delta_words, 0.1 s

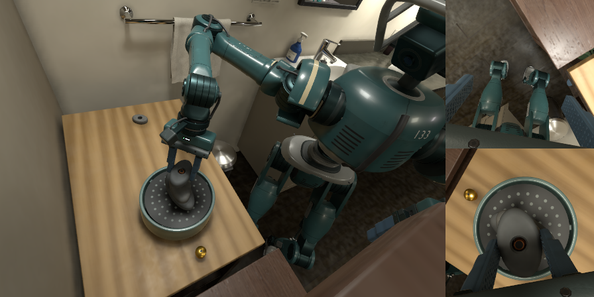R -10 452 316, -8 96 -28, -96 0 28, 49. L 428 356 132, 0 100 0, -94 0 33, 110. Base. Camera 640, 15 73 66, 98 -20 0

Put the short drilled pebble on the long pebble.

R right 1 down 26 away 1 tipaway 0 close 10 L right 0 B500500500
